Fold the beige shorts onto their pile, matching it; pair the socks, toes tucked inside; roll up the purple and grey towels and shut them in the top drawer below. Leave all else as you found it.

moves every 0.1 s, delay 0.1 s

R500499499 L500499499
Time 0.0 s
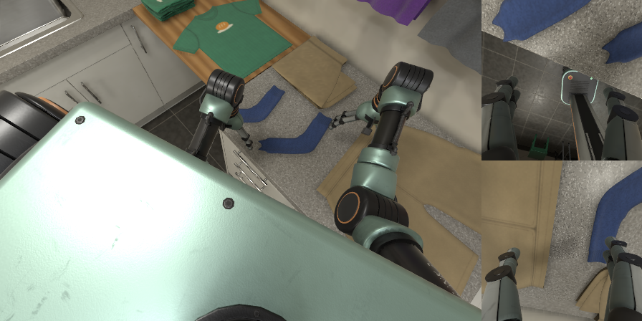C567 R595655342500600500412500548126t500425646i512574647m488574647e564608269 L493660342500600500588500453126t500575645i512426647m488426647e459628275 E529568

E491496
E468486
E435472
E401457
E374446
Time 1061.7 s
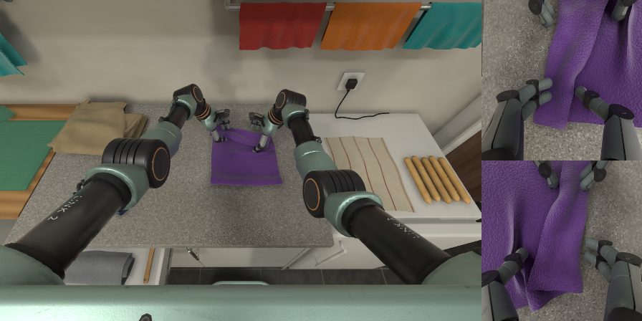C555 R516663393460590518503482598087t500440643i512544647m488544647e550600304 L486664399541589519495523403025t500523643i512482644m488481645e453586312 E500556

R500500500499501500500t500509503 L501498497t500498501m500503500
R500500500499501500500t500510502 Lt500502502i500500501m500500501
R500500500499501500500t500510502 L500498496500501500500t500503502i500499502
R501500500499501500500t500509501 L500498496m500499502
R501499501499501500500t500508501 L500498496t500502501i500499501
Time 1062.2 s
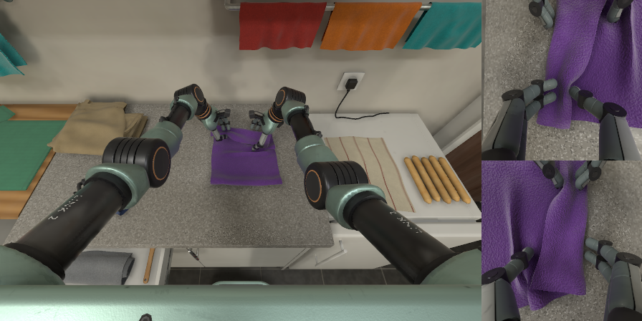C555 R516663394460590515505485599077t500450646i512544647m488544647e550596307 L486664399541589520494524403019t500520644i512485645m488484645e453587312 E500556

Rt500505500i500496500m500496500 L500498496499500500500t500502501
R500499500500501500500t500510499i500490499m500490499 L500498495
R501499500499502500500t500513498i500487499m500486499
Rt500510499m500490499 L499499495
Rt500506500i500493500m500492500 Li500500501
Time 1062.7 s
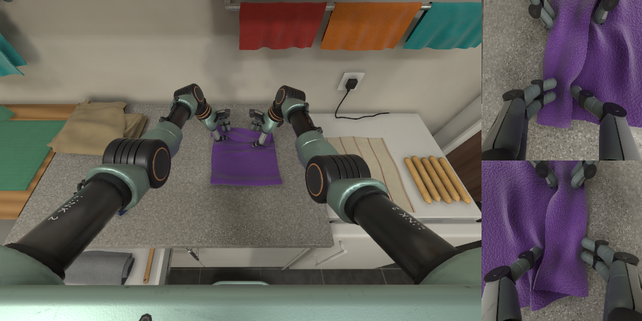C555 R516663395460591514507488599053t500464645i512534646m488534646e550593309 L486663399541589519494523403021t500522645i512484646m488483646e453588311 E500556

R500499498500501500500t500503500i500495500m500495500 L499499495499500500500
R500498498i500496500
Rm500497500
hold
hold
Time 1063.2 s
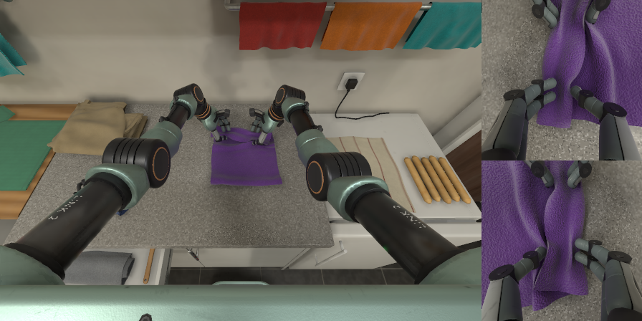C555 R516663395460591514508488599042t500468645i512528646m488527646e550593309 L486663398541589518494522403021t500522645i512484647m488483646e453587312 E500556

Rt500500501
Rm500500501
hold
R500498496
hold
R500498497i500499501
hold
Rm500499500 L500498497
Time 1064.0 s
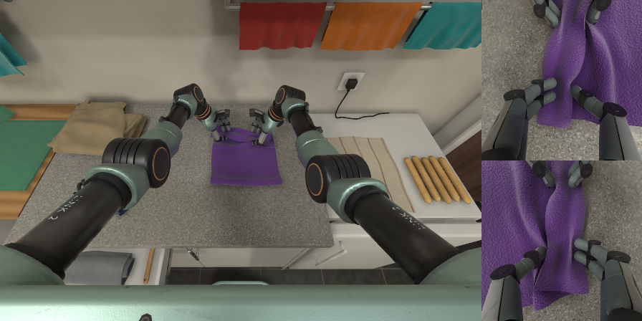C555 R516663394460591514508488599042t500468646i512527647m488527647e550594308 L486663398541589518494522403021t500522645i512484647m488483646e453587312 E500556

Rt500501500i500499500
Rt500503499i500498499m500497499 L500498496501501500500t500499500i500501499m500501500
R499499496503500500500t500508498i500494498m500494498 L500498496503501499500t500494499i500505498m500505499
R499499495506499500500t500514496i500490497m500489497 L500499495505502499500t500489497i500509497m500509497
R499499495505499500500t500515496i500488497m500488497 L500498495506501499500t500486495i500511496m500511496
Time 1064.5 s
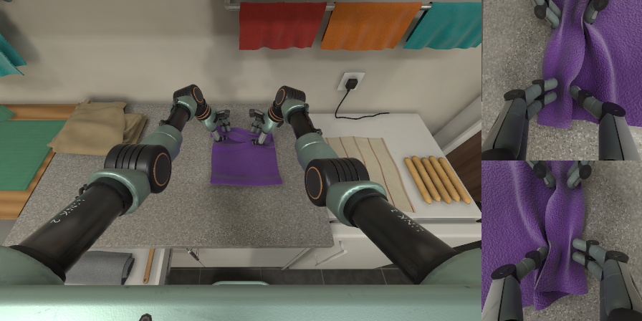C555 R516663394460590518508484598029t500475644i512521645m488521645e550599304 L486664398542588520493526404012t500517644i512488645m488487645e453593308 E500556

R500497497504499500500t500513497i500490498m500489498 L500498496507500499500t500488496i500510497m500510497
R500498498504500500500t500509498i500492499m500491499 L500498497506499499500i500507498m500507498
R500499498504500499500t500507499i500493499m500493499 L500499498505499499500t500493498i500506498m500507498
R499499498504500499500t500506499i500494499m500493499 Li500507498
R500499498504499500500t500506499i500494499m500493498 Lt500492497m500507498
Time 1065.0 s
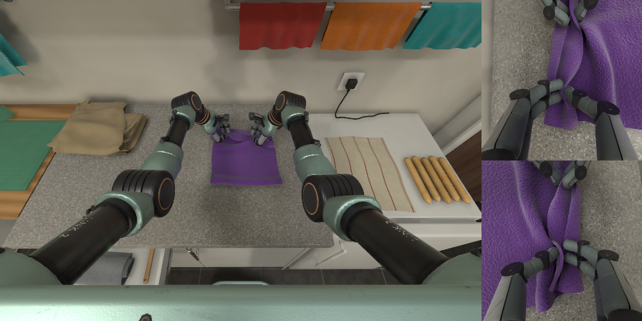C555 R516663394461589524507477597003t500489641i512509643m488510644e549603301 L486663398543586529494534406000t500510642i512494644m488493644e454601302 E500556

R500500498505499500500t500506498i500495499m500493498 L500498499i500507498m500508497
R501500499506499500500t500506498i500495499m500493498 Li500508497
R500499498507500500500t500506498i500495499m500492498 L500498498500499500500t500491496m500508497
R500499498507500499500t500507498
Ri500495499
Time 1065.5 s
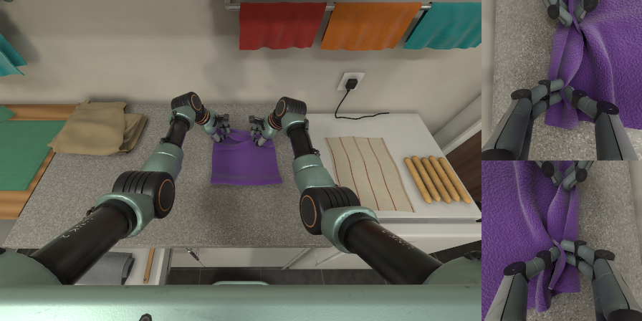C555 R516663394461586533505467594001t500490642i512506643m488509645e548609295 L486663398543586529495534406000t500510643i512495644m488494645e454602302 E500556

R500499499501499500500t500508497i500494498m500491497 Lm500508497
Rt500508497 L500499499500499500500
Ri500494498
Rt500509497m500490497 Lt500490496
Ri500493497m500490496
Rt500510496i500493497 Li500508497
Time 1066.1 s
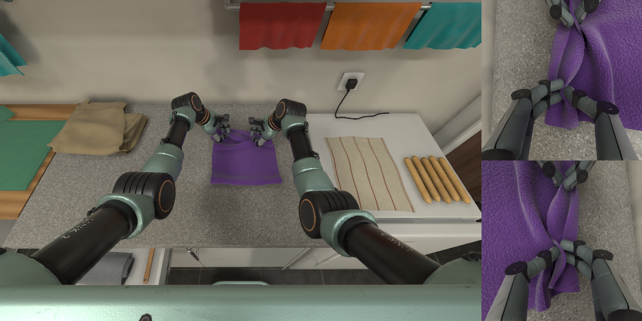C555 R516663394461586533505466594000t500490643i512506644m488508646e548609295 L486663398542586529496534406000t500510643i512495645m488494645e454602302 E500556

Ri500492497m500489495 Lm500509496
R500499499
R500495498 L500495498
R500491498 L500490498i500509496
R500487496501499500500 L500486496501500500500
R500483495502498501500 L500483495
R500484491503497502500 L500484491502499499500
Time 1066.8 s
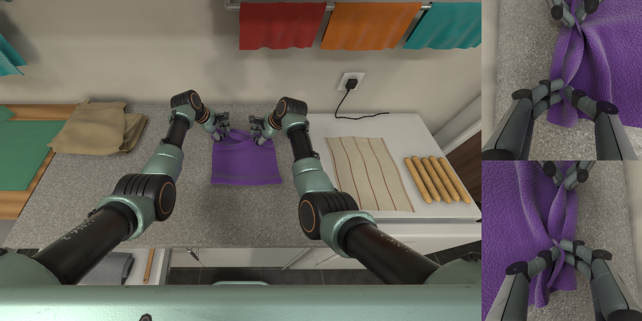C555 R516659393460586533504465594000t500490643i512505645m488508646e548610293 L486659397542585530496535406000t500510643i512495645m488494645e454604299 E500556

R501486488503497502500 L500485488503498498500
R501488486503497502500 L500487485503498497500
R501488486503497502500 L500487486503499498500
R501488486 L500488486502499498500
R501488486502498501500 L501487486502499498500
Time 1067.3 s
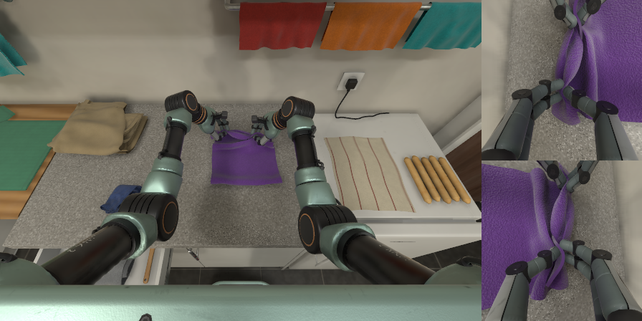C555 R516652387456582536500460592000t500490643i512505645m488508646e548615287 L486652391544582536500540408000t500510643i512495645m488494645e455612291 E500556

R500488486502498502500 L501487486502500498500
R500489486502498502500 L501488486502501499500
R501488486501498502500t500510496 L500488486502501499500
R501489486501498503500 L500488486501501498500
R501489487501498503500 L500488486501501498500
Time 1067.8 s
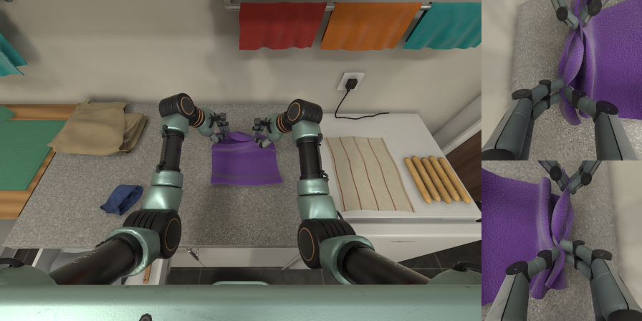C555 R516647381452580536499458591000t500491643i512505644m488508645e548619281 L486646385546580538500543410000t500510643i512495645m488494645e456616284 E500556

R501489487501498503500t500510495i500493497m500489496 L500489486501501498500
R501488486501499503500 L501488486501502498500
R502489486501499503500 L501488485500502497500
R501489486t500511495i500492497 L501488485500502496500
R501490487500498502500m500489495 L500490486501502497500
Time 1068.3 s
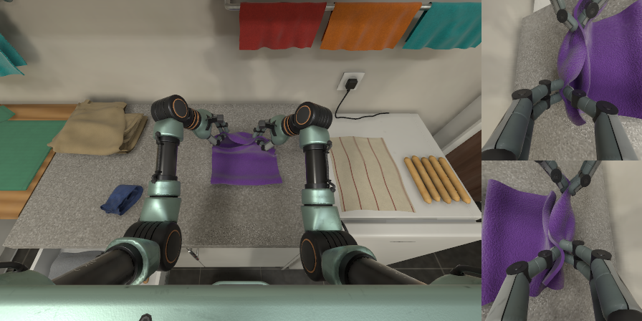C555 R517641374447576537499456590000t500491643i512504645m488507646e549621276 L487640378551577538500544410000t500510643i512495645m488494645e456619279 E500556

R500492489 L500492490501502498500
R500494493501499501500 L500494492500501498500
R500496496
R500498498
hold
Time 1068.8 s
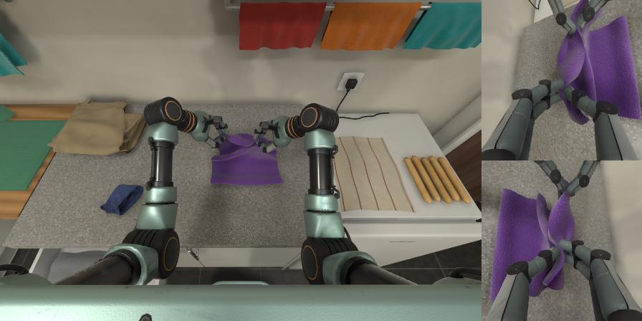C555 R517638370445575537498455589000t500490643i512504645m488507646e549622274 L487637374554575537500544410000t500510643i512495645m488494645e456621277 E500556

hold
hold
hold
R500499499
R500499500
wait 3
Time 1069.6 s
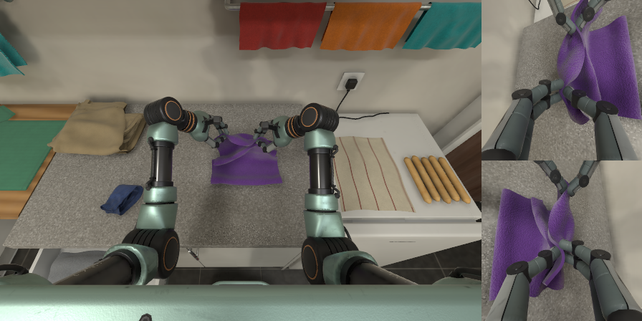C555 R517638371445575536498456590000t500490643i512504645m488507646e550622274 L487637374554575537500544410000t500510643i512495645m488494645e456620277 E500556

L500498498
R500497497500500501500 L500494497501501500500
R500495495501500501500 L500490495501501499500
R501493492502499501500 L500485493502501498500
R501491491502499501500 L500482491502501498500
R501490490503499502500 L500480489503501498500
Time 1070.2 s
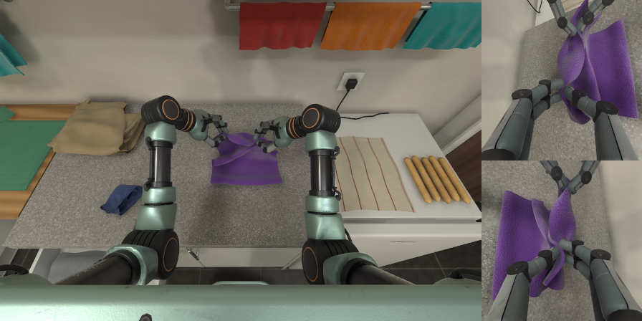C555 R518636368444574537498454589000t500490643i512504645m488507646e550623272 L487632372556573538500546411000t500510643i512495645m488494645e455621276 E500556

R500490490 L501480489503501498500
R501491490502499501500 L501480489502501497500
R501490491503499501500 L501480490502501497500
R501491491503499502500 L500481490503502498500
R500490490503499502500 L500480489503502498500
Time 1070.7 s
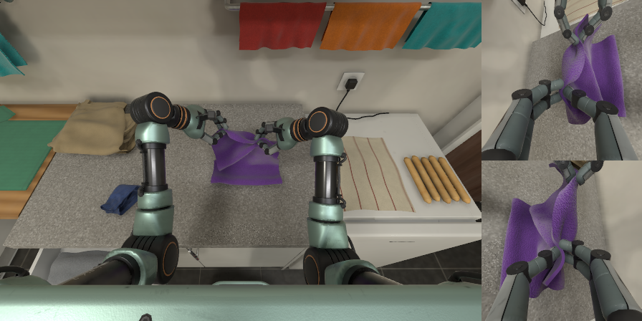C555 R518632364441571540498450587000t500491643i512504645m488507646e551625268 L487623367560569540500550413000t500510643i512495645m488494645e455622275 E500556

R501491490503500501500 L500481488502501498500
R501491490503500501500 L500482488502501498500
R501491490503499501500 L500481487503502498500
R501491490502499501500 L500481487503502498500t500490496
R501492489502500501500 L500481488502501498500
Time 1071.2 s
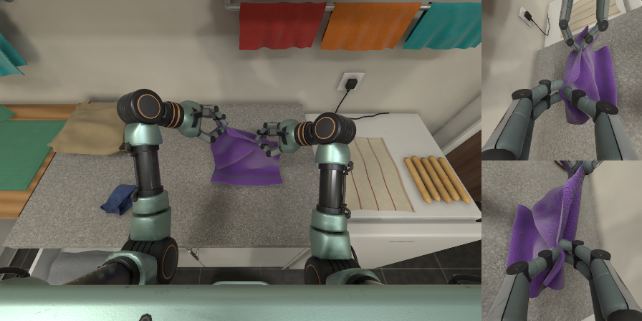C555 R518627360439567543499445584000t500491643i512504645m488507646e551626264 L488613362563565542500554416000t500510643i512495645m488494645e455623273 E500556

R501492490502500501500 L500482488502501498500m500509496
R501493492 L500485489502501498500t500489495
R501495494501499500500 L500490492i500505498m500510496
L500494496
R500499498
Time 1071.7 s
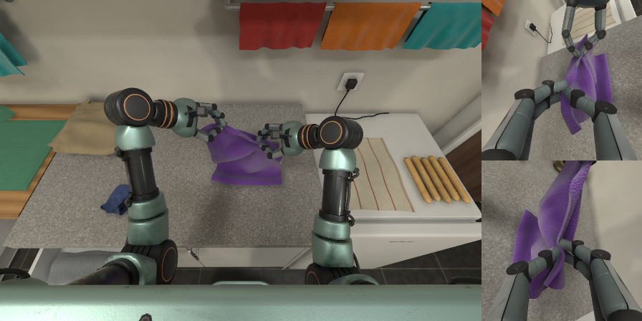C555 R518624356438565544499443582000t500491643i512504645m488507646e551627262 L488607357565563543500557418000t500508643i512500643m488494645e455623273 E500556

Li500504498
Lt500490495
hold
hold
hold
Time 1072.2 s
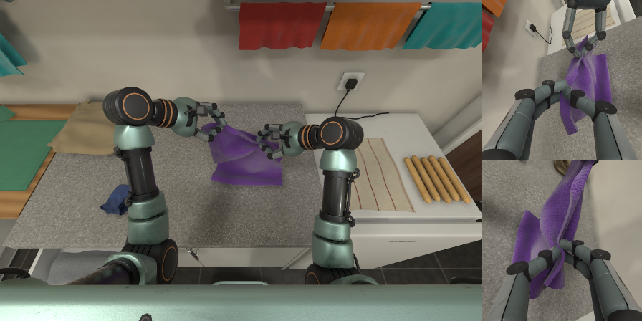C555 R518624356438565544499443582000t500491643i512504645m488507646e551627262 L488606357565562543500556417000t500508643i512500643m488494645e455623273 E500556

hold
hold
hold
hold
hold
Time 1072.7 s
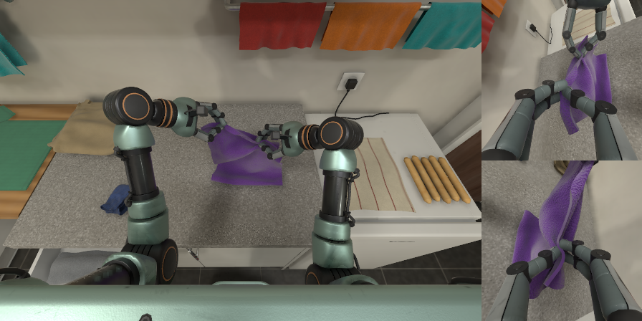C555 R518624356438565544499443582000t500491643i512504645m488507646e551627262 L488606357565563543500556417000t500508643i512500643m488494645e455623273 E500556

hold
hold
hold
hold
hold
B495500500
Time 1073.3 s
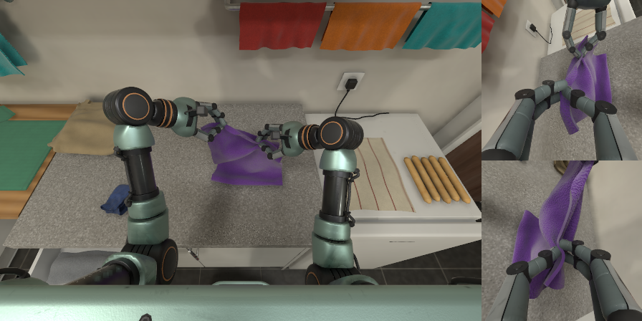C555 R518624356438565544499443582000t500491643i512504645m488507646e551627262 L488606357565563543500556417000t500508643i512500643m488494645e455623273 E500556

B482500499
B467500499
B457500498
B458500498
L500497495501500500500 B468500499
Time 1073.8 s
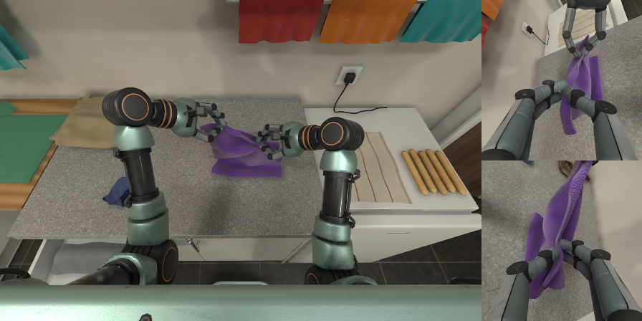C555 R518624355438565544499443582000t500491643i512504645m488507646e550627258 L488606356565562543500556417000t500508643i512500643m488494645e455623269 E500556

hold
L499504511
hold
hold
hold
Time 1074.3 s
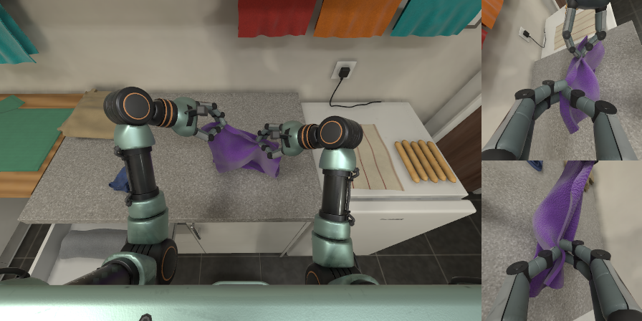C555 R518625356438565544499444583000t500491643i512504645m488507646e551626260 L488607357565563542500556417000t500508643i512500643m488494645e455622271 E500556

hold
hold
hold
hold
hold
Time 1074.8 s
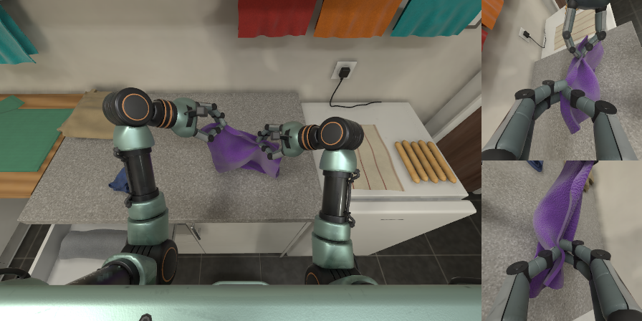C555 R518624357438565544499443582000t500491643i512504645m488507646e551627263 L488606357565562543500557418000t500508643i512500643m488494645e455623274 E500556

L500499499
hold
hold
hold
hold
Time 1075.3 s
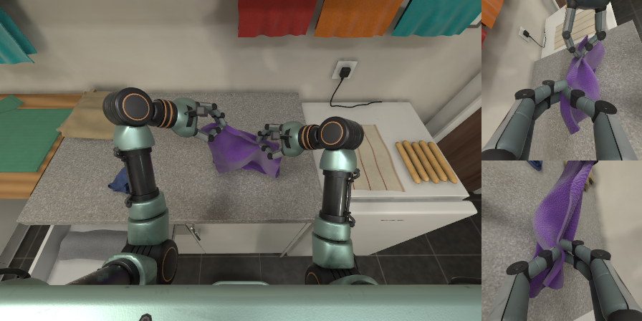C555 R518624356438565544499443582000t500491643i512504645m488507646e551627262 L488606357565562543500557418000t500508643i512500643m488494645e455623273 E500556

R500498500500499501500 L499503500
R501496500500499502500 L499506500
R501494500500499501500 L499510499500499501500
R501492501 L500512499
R501493504 L500513500
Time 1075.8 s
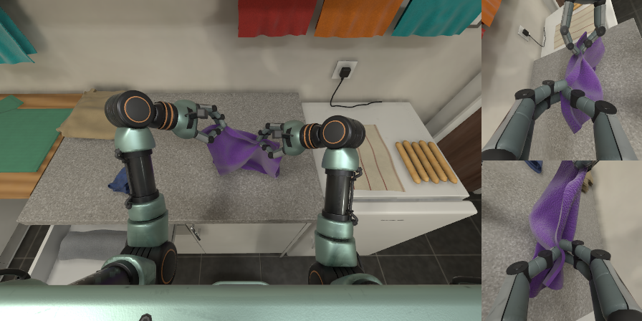C555 R518623357437564543499443582000t500491643i512504645m488507646e552626264 L488610357565563543500557418000t500508643i512500643m488494645e455624270 E500556

R500495508501501499500m500489495 L499511503500499501500
R500497511 L499507508
R499499511500501499500 L499502512500499501500
R500500511 L499500514500499502500
R499500511500501499500 L500500513500498502500
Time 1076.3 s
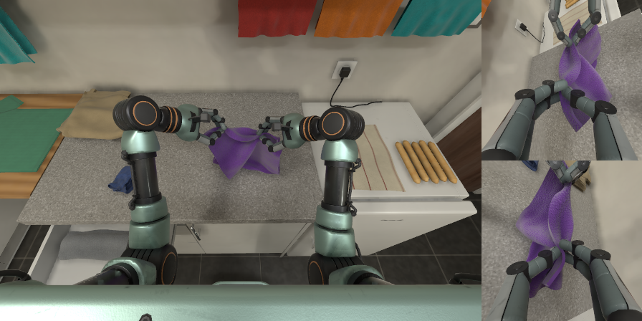C555 R519621362438565544499443582000t500491643i512504645m488507646e552625269 L487614362563564544500557418000t500508643i512500643m488494645e455623272 E500556

R500500511 L500500513501498502500
R499500511501501498500 L500499513
R500502511 L500501513501499502500
R499504511 L500503513
R500506510500501499500 L500505512500499501500
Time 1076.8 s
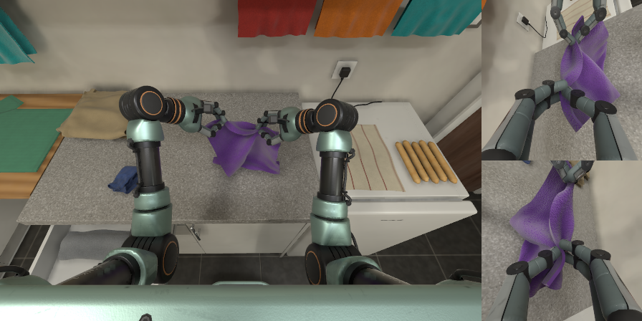C555 R518622368440566545499443582000t500491643i512504645m488507646e552623273 L487615369560566546500557418000t500508643i512500643m488494645e456621277 E500556

R500507510 L500506512500498501500
R499508509501501499500 L500506511501498502500
R499509509 L500506511
R499510508501501498500 L501507510501499501500
R500510509 L500508510501499502500
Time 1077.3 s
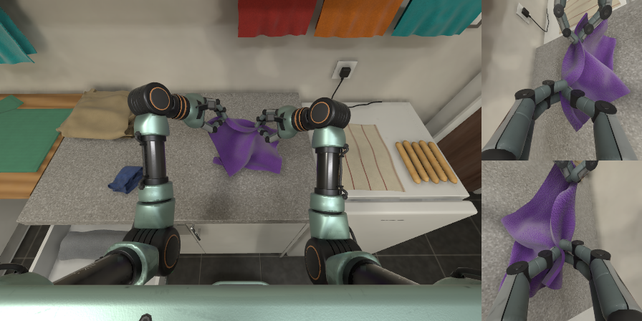C555 R518627374442567546499442582000t500491643i512504645m488507646e551622275 L487619376557567548501558418000t500508643i512500643m488494645e456619279 E500556

R499510508 L500508510501499502500
R499510508501501499500 L500508510501498502500
R499510508 L500508510
R499509508501501499500 L500507509
R500507506 L499506507
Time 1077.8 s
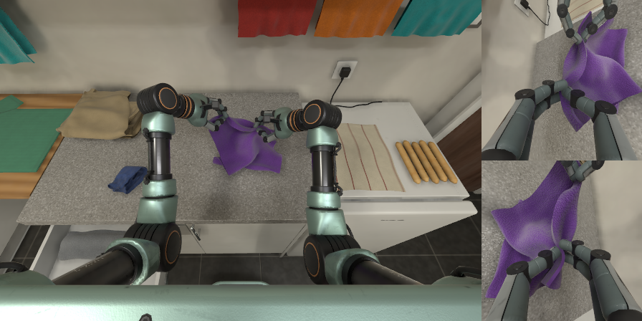C555 R517633379444568548499442581000t500491643i512504645m488507646e551622276 L487624382554568549501559419000t500508643i512500643m488494645e456618281 E500556

R500505504500501499500 L500504505
L500501502
hold
hold
hold
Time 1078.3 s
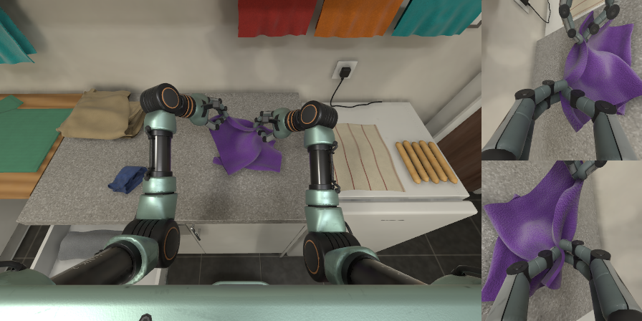C555 R517635380445568548499442581000t500491643i512504645m488507646e551621277 L487625384554568550501559419000t500508643i512500643m488494645e456618282 E500556

hold
R499495498 L500494497
R499490496501499501500 L501488495
R499485494 L501482492501501499500
R500482492500499502500 L501478490501502498500
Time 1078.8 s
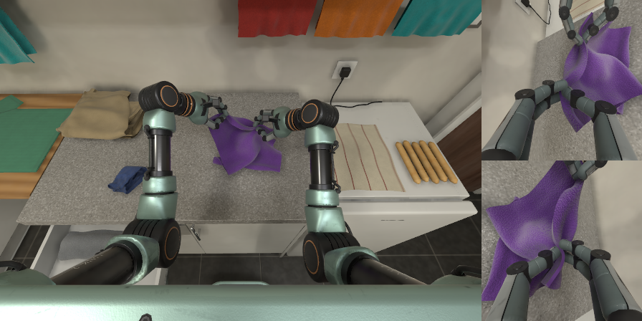C555 R517632379444567548499441581000t500491643i512504645m488507646e550621276 L487621382555567550501559419000t500508643i512500643m488494645e456618282 E500556

R500481491500499502500 L500477488501502498500
R500481491501498502500 L500477489500501498500
R499481490 L501478488500501498500
R499481490500498502500 L502477488501502498500
R499481490 L501477487501502497500
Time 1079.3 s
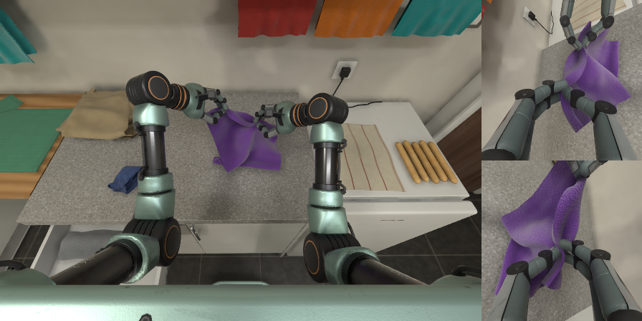C555 R517622375440565547499441581000t500491643i512504645m488507646e551621277 L488609376559564549501560420000t500508643i512500643m488494645e456617283 E500556

R499481490501499502500 L501477488500502497500
R498481488501498502500 L500478487501502498500
R498482487501498502500 L501478487501502498500
R499482487502498502500 L501478486502502497500
R499483487502498502500 L501478486502502497500
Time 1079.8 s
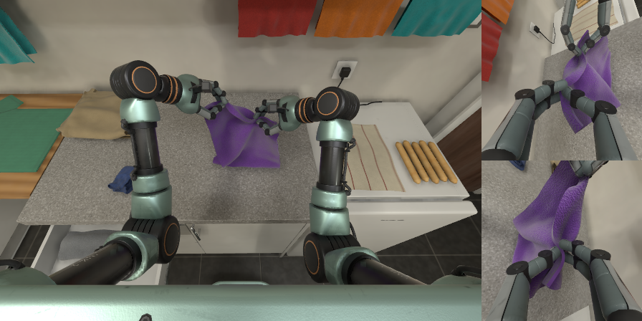C555 R516613369437562547499439579000t500491643i512504645m488507646e551622276 L488598371563561548501561421000t500508643i512500643m488494645e455617284 E500556

R499483487502498502500 L500479485501503498500
R499483486501498502500 L500479485501503497500
R499484485501498503500 L500480485502502497500
R499484485502498502500 L501481485502502497500
R499487487502498502500 L501483487
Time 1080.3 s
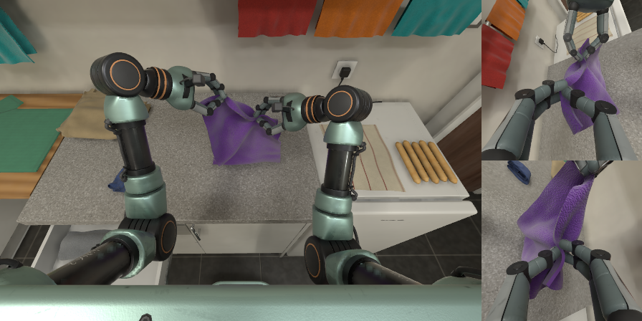C555 R516605363433558546499437578000t500491643i512504645m488507646e551622275 L489588364568556547501564423000t500508643i512500643m488494645e454616285 E500556

R499490490 L501488491501501499500
L500494495
hold
L500499499
hold
